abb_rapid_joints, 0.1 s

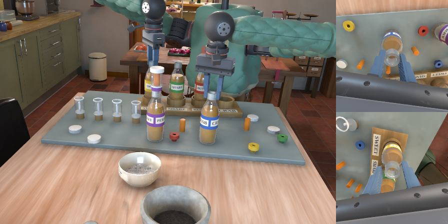R joints 128 43 -114 120 -65 81 -68, 628 -137 1128, 0 0 -100, -68 -73 0, 41. L joints 105 39 -93 97 -78 95 -121, 802 150 1106, 0 0 -100, 0 -100 0, 28. Torso joints 610. Base. Camera 1735 361 1449, -86 -33 -40, -38 93 4
T_ROB_R: MoveAbsJ [128.3,43.1,-113.5,120.2,-64.7,80.5,-67.8], vmax, fine, tool0;
T_ROB_R: g_MoveTo 40.9;
T_ROB_L: MoveAbsJ [104.7,39.1,-92.7,97.4,-78.2,94.7,-121.3], vmax, fine, tool0;
T_ROB_L: g_MoveTo 28.3;
Set_torso [610.1];
Set_base [0.0,0.0,0.0];

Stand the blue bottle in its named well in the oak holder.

T_ROB_R: MoveAbsJ [128.4,43.1,-113.3,120.0,-64.4,80.8,-67.9], vmax, fine, tool0;
T_ROB_L: MoveAbsJ [104.9,39.1,-92.6,97.4,-78.0,94.9,-121.5], vmax, fine, tool0;
T_ROB_L: g_MoveTo 18.3;
